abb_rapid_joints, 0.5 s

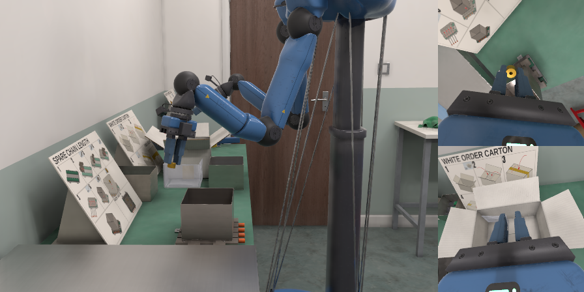R joints 22 -12 137 24 -75 156, 485 -287 266, 82 9 -57, 11 -99 0, 19. L joints 29 17 110 -2 -113 100, 487 450 214, 20 14 -97, -74 -62 -24, 21. Torso joints 791. Base. Camera 292 1748 512, 4 -98 -19, -100 -4 -1
T_ROB_R: MoveAbsJ [22.4,-12.3,137.1,24.2,-74.5,155.6], vmax, fine, tool0;
T_ROB_R: g_MoveTo 19.1;
T_ROB_L: MoveAbsJ [29.2,16.8,110.3,-1.6,-113.2,99.7], vmax, fine, tool0;
T_ROB_L: g_MoveTo 21.5;
Set_torso [790.7];
Set_base [0.0,0.0,0.0];

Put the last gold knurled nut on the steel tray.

T_ROB_R: MoveAbsJ [22.3,-12.3,137.1,24.1,-74.5,155.7], vmax, fine, tool0;
T_ROB_L: MoveAbsJ [41.3,16.8,104.9,-0.2,-113.0,137.1], vmax, fine, tool0;
T_ROB_L: g_MoveTo 0.5;
Set_base [0.0,-0.1,0.0];
